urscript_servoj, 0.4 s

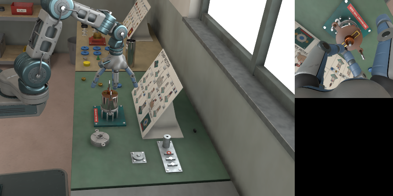R joints 61 -82 17 108 0 55 -65, 484 -17 176, 0 -1 -100, 8 100 -1, 3, tips 0 -11 157, 98 0 155, 0 12 157, -98 0 155. Torso joints 580. Base. Camera 242 -1373 919, 25 83 -50, 97 -24 8
servoj([1.0649, -1.4280, 0.2991, 1.8783, 0.0076, 0.9677, -1.1363])
rq_move(250)
set_thumb([0.000, -0.011, 0.157])
set_index([0.098, 0.000, 0.155])
set_middle([0.000, 0.012, 0.157])
set_ring([-0.098, 0.000, 0.155])
set_torso([0.580])
set_base([0.000, 0.000, 0.0000])

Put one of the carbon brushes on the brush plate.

servoj([1.0343, -1.3424, 0.3652, 1.8084, -0.0800, 1.0460, -1.1305])
rq_move(255)
set_thumb([0.000, -0.004, 0.153])
set_index([0.097, 0.000, 0.156])
set_middle([0.000, 0.001, 0.151])
set_ring([-0.097, 0.000, 0.156])
set_base([0.000, 0.000, -0.0005])
